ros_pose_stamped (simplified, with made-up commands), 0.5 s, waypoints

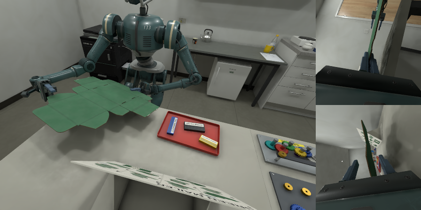R 625 -263 933, 41 91 3, 17 -5 -98, 60. L 337 32 855, 77 -55 32, 31 -11 -94, 3. Base. Camera 1065 364 1387, -76 -16 -63, -25 97 6
right_pose: {position: {x: 0.6250, y: -0.2627, z: 0.9328}, orientation: {x: -0.693, y: 0.087, z: -0.213, w: 0.684}}
right_gripper: {position: 0.0602}
left_pose: {position: {x: 0.3365, y: 0.0316, z: 0.8549}, orientation: {x: -0.244, y: 0.531, z: -0.704, w: 0.404}}
left_gripper: {position: 0.0027}
base: {forward: 0.0000, left: 0.0000, turn_left: 0.000}

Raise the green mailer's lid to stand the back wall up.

right_pose: {position: {x: 0.6449, y: -0.2178, z: 0.9340}, orientation: {x: -0.693, y: 0.088, z: -0.214, w: 0.683}}
left_pose: {position: {x: 0.3368, y: 0.0317, z: 0.8553}, orientation: {x: -0.244, y: 0.530, z: -0.705, w: 0.404}}
left_gripper: {position: 0.0000}
base: {forward: -0.0001, left: 0.0000, turn_left: 0.000}
